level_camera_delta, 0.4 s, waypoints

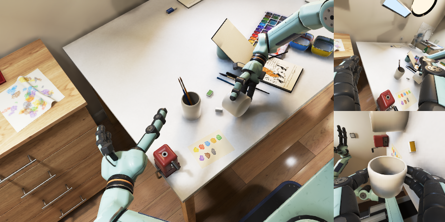R 175 890 603, -52 26 -81, 27 95 14, 81, tips 0 -58 177, 15 45 176, -15 46 177. L -162 630 373, 1 25 97, 94 -34 8, 152, tips 0 92 177, 15 -91 178, -15 -91 178. Camera 975, -9 83 54, 99 10 0

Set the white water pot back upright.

R513495488541497554485t500510500i500492499m500491499 L500500500500500500500
